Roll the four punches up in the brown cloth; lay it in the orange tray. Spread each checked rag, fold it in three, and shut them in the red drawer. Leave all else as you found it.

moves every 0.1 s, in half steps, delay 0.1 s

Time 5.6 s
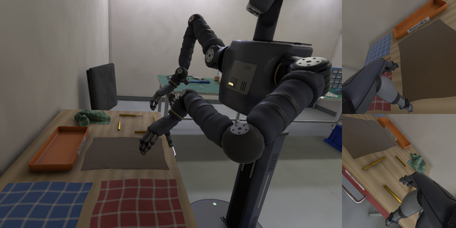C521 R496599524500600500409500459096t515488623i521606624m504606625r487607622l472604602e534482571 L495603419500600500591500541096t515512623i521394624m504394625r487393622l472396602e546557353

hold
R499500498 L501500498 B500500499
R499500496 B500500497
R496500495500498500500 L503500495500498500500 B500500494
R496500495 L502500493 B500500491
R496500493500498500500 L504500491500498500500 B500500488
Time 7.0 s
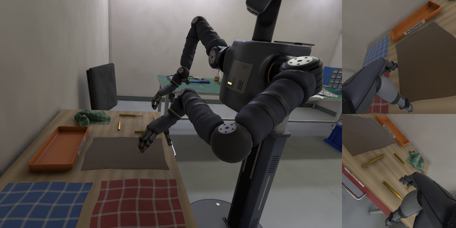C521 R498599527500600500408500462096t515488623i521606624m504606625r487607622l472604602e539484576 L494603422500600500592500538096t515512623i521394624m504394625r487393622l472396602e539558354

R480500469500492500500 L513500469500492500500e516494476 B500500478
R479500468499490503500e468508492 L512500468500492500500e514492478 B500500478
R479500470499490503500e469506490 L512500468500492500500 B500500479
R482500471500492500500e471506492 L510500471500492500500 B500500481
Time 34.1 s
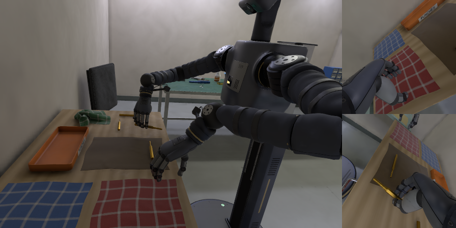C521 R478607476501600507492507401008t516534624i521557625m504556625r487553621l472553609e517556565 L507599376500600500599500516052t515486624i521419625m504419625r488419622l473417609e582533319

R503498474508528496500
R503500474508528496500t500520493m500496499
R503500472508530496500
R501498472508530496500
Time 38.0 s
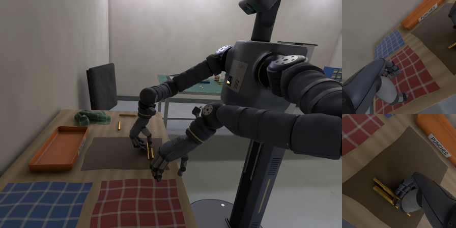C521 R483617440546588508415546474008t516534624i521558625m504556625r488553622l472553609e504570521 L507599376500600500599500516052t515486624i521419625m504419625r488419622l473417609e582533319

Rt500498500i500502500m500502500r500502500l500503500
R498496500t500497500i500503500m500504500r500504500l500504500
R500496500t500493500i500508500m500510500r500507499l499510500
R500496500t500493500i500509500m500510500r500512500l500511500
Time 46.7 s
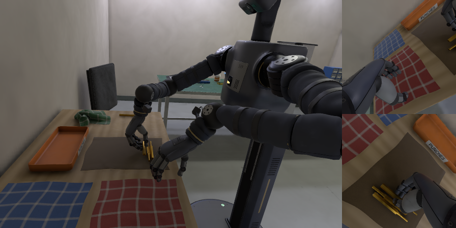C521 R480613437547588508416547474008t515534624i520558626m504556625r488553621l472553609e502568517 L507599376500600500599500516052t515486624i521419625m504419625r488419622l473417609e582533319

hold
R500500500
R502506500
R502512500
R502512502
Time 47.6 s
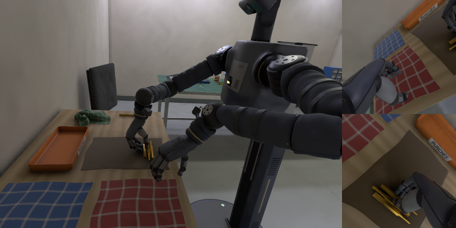C521 R480617437547588507416547474008t514534624i520558626m503556625r488553621l472553609e503569517 L507599376500600500599500516052t515486624i521419625m504419625r488419622l473417609e582533319

hold
hold
R498498500t499511497i500493498m500498499r500498499
R498496500t500500499i500499500m500499500r500499500
R498494500t500499500i500502500m500502500r500502500l500502500
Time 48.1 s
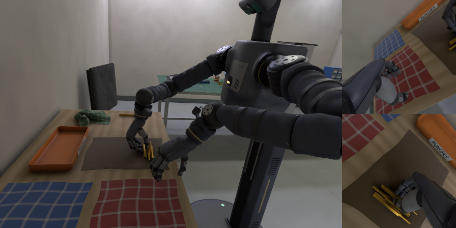C521 R480617437547588507416547474008t514534624i520558626m503556625r488553621l472553609e503569517 L507599376500600500599500516052t515486624i521419625m504419625r488419622l473417609e582533319

Rt500498500i500503500m500503500r500503500l500503500
R500496500t500496500i500505500m500505500r500506500l500505500
R500496500t500492500i500510499m500511500r500513500l500513500
Ri500508499l500511500
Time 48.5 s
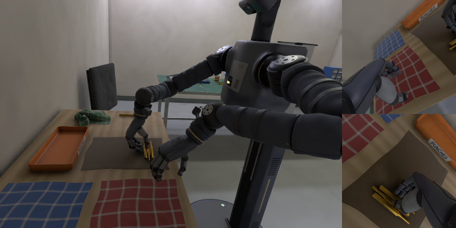C521 R480616437547588507416547474014t514531624i520561626m503559625r487556621l472556609e503569517 L507599376500600500599500516052t515486624i521419625m504419625r488419622l473417609e582533319

Rr500509500
R500500500t501499500r500504500l501507500
Rr500502500
R500498500m501500500
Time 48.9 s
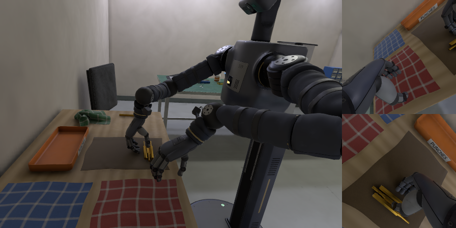C521 R480616437547588507416547474029t515525624i520569625m503568625r487568621l472567609e503569517 L507599376500600500599500516052t515486624i521419625m504419625r488419622l473417609e582533319

R498484502l500501500
R494470502
R492468504
R492472506
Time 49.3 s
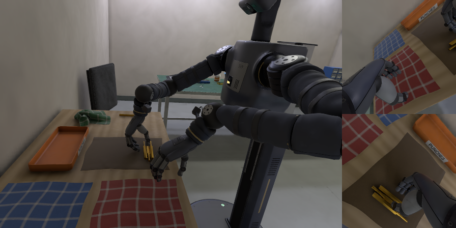C521 R479612437547588507416547474029t515525624i520569625m504568625r487569621l473571609e502568517 L507599376500600500599500516052t515486624i521419625m504419625r488419622l473417609e582533319

R492478512500498502500
R490484520500494504500
R487488530500488504500
R485488538498482506500
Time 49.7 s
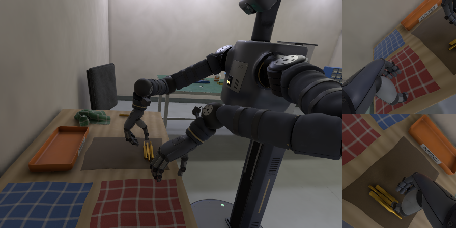C521 R477608439546589508415546473029t515525624i520569625m504568625r487569621l473571609e501565519 L507599376500600500599500516052t515486624i521419625m504419625r488419622l473417609e582533319

R483488548498478508500
R481488556496476508500e503482560
R480488562496472510500
R480490568496470512500
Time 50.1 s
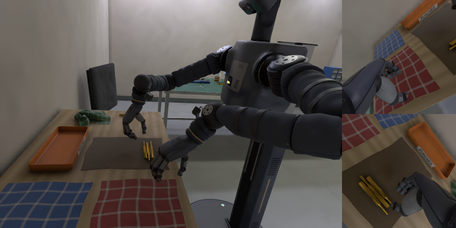C521 R473605450539591513419540458029t515525624i520569625m504568625r487569621l473571609e501563529 L507599376500600500599500516052t515486624i521419625m504419625r488419622l473417609e582533319

R480492572494468510500
R478494573492466510500
R478494573492466510500
R480494574492466510500
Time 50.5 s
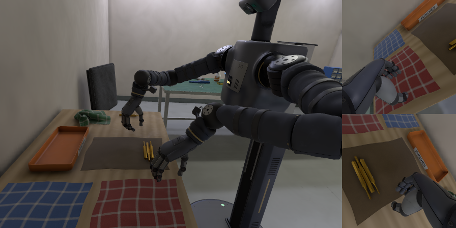C521 R468603465527595517428531438029t515525624i520569625m504568625r487569621l473571609e505560545 L507599376500600500599500516052t515486624i521419625m504419625r488419622l473417609e582533319

R480496574494468508500
R480496572494468508500
R480500568492470506500
R480500566492472506500
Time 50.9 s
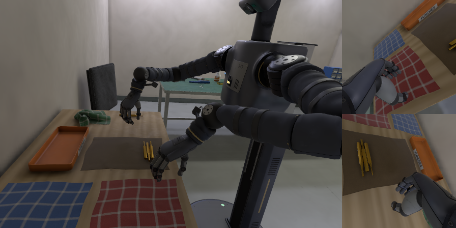C521 R463602481516597517444523420029t515525624i520569625m504568625r487569621l473571609e512556559 L507599376500600500599500516052t515486624i521419625m504419625r488419622l473417609e582533319

R480500568494472506500
R480502570494470504500
R480504574494470504500
R478502575492470504500
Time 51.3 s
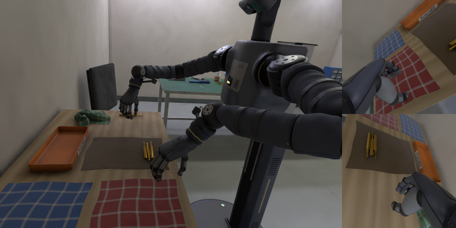C521 R459602496509599514462517409029t515525624i520569625m504568625r487569621l473571609e518553567 L507599376500600500599500516052t515486624i521419625m504419625r488419622l473417609e582533319

R478504577492468504500
R478506575492468504500
R480506574494470504500
R480506570494472504500
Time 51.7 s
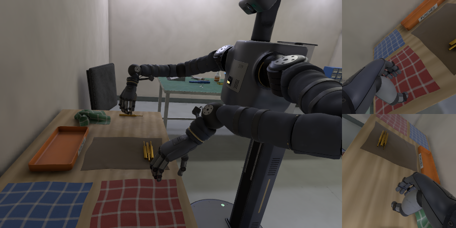C521 R454603512503600509484510402029t515525624i520569625m504568625r487569621l473571609e521552571 L507599376500600500599500516052t515486624i521419625m504419625r488419622l473417609e582533319

R480506564494472502500e490490496
R483508558494474500500e484494490
R485510550494476500500
R487512540496480500500
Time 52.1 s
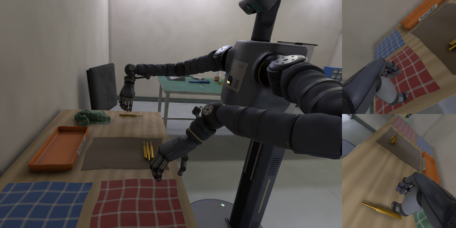C521 R449605526500600504504504400029t515525624i520569625m504568625r487569621l473571609e519551570 L507599376500600500599500516052t515486624i521419625m504419625r488419622l473417609e582533319

R487514532498484502500
R491518522498486500500
R494526514498488500500
R494534508498490500500
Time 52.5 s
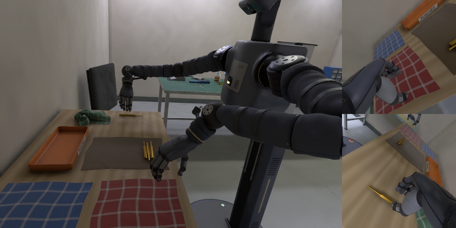C521 R447608533500600501517501402029t515525624i520569625m504568625r487569621l473571609e515552566 L507599376500600500599500516052t515486624i521419625m504419625r488419622l473417609e582533319

R498524506
hold
hold
hold
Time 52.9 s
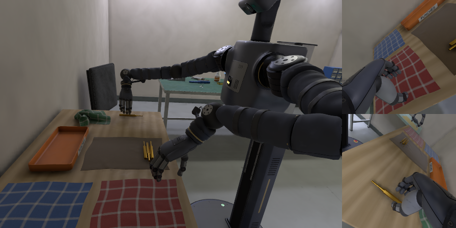C521 R446613535500600500522500402029t515525624i520569625m504568625r487569621l473571609e514553563 L507599376500600500599500516052t515486624i521419625m504419625r488419622l473417609e582533319

R500508500
R500518500
R502520500500498500500
R502516500
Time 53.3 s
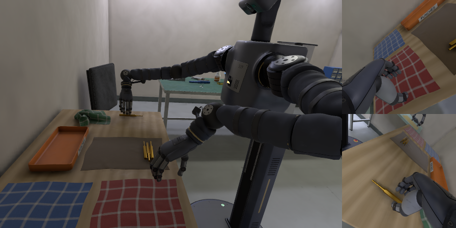C521 R446615535500600500522500402029t515525624i520569625m504568625r487569621l473571609e513554562 L507599376500600500599500516052t515486624i521419625m504419625r488419622l473417609e582533319

R500512498
R500510500
R500508500
R500506500
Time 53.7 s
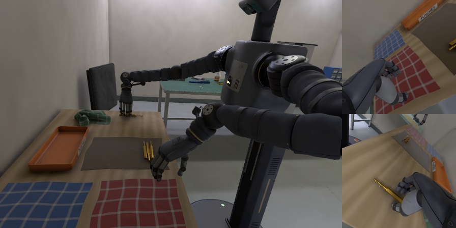C521 R446618535500600500523500403029t515525624i520569625m504568625r487569621l473571609e513555561 L507599376500600500599500516052t515486624i521419625m504419625r488419622l473417609e582533319

hold
Ri501499500
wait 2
Rt500505500i500496500m500495500r500495500l500495500
hold
Ri500496500r500495500l500495500
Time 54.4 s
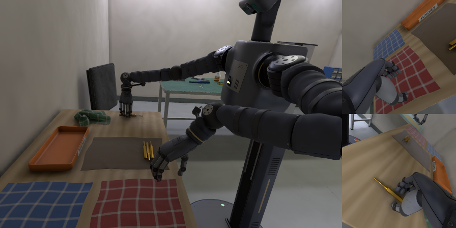C521 R446618535500600500522500403027t515525624i521568625m504568625r487568621l473570609e513555561 L507599376500600500599500516052t515486624i521419625m504419625r488419622l473417609e582533319

Rt500505500i500496500m500495500r500495500l500495500
Ri500496500r500495500l500495500
Rt500505500i500496500m500495500r500495500l500495500
Rt500506500i500495500m500495500r500495500l500494500
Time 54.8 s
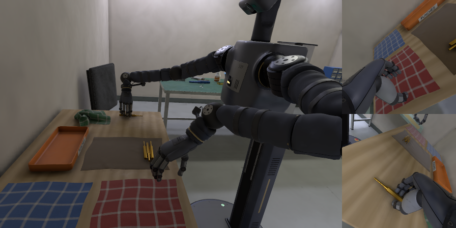C521 R446618535500600500522500403017t515529625i521562625m504561625r487561622l472563609e513555561 L507599376500600500599500516052t515486624i521419625m504419625r488419622l473417609e582533319

Rt500506500i500495500m500495500r500495500l500495500
Rt500507499i500495500m500495500r500495500l500494500
Rt500504499i500499500m499500500r500496500
Rt501512496i499496498m500498498
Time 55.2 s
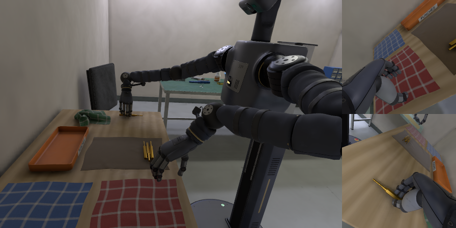C521 R446618535500600500522501403011t515532625i521558626m504556626r487555622l472556609e513555561 L507599376500600500599500516052t515486624i521419625m504419625r488419622l473417609e582533319

Rt501520493i499492496m500496497
Rt502524491i499489495m501494497r501497499
Rr501496498
hold
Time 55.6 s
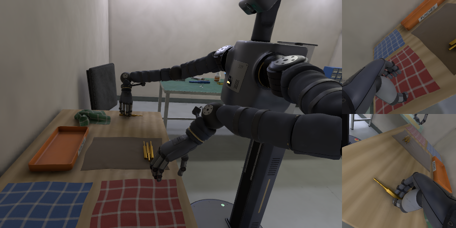C521 R446618535500600500523500403008t516534624i521558625m504557625r487554622l472554609e513555561 L507599376500600500599500516052t515486624i521419625m504419625r488419622l473417609e582533319

hold
R500494500r500497499
R500486500
R500478500
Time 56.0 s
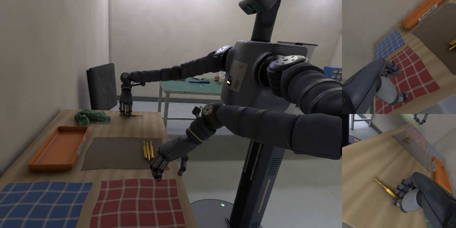C521 R446618535500600500523500403008t516535624i521558625m505556625r488553621l472554609e513555561 L507599376500600500599500516052t515486624i521419625m504419625r488419622l473417609e582533319

R502474496500502500500
R508466482500510500500
R517460464500520500500
R525462451500530500500t500521492i500488495e539486545
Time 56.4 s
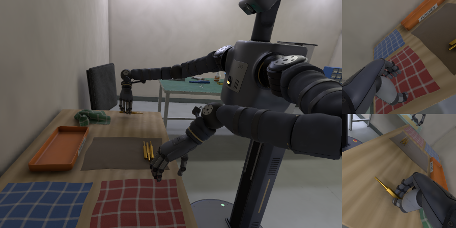C521 R447612533500600500519500402008t516535624i521559625m505556625r487553622l472554609e515554564 L507599376500600500599500516052t515486624i521419625m504419625r488419622l473417609e582533319

R530468439498534500500
R530480435498534500500
R528492435498532500500
R526498435500534500500
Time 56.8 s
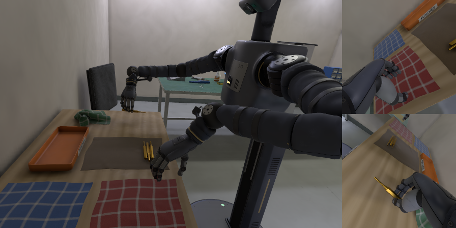C521 R452606522500600500499500400008t516535624i522558625m505556625r487553622l472554609e523552572 L507599376500600500599500516052t515486624i521419625m504419625r488419622l473417609e582533319

R528498433500536500500
R528498429500536500500
R530498427498536500500
R530498425498536500500
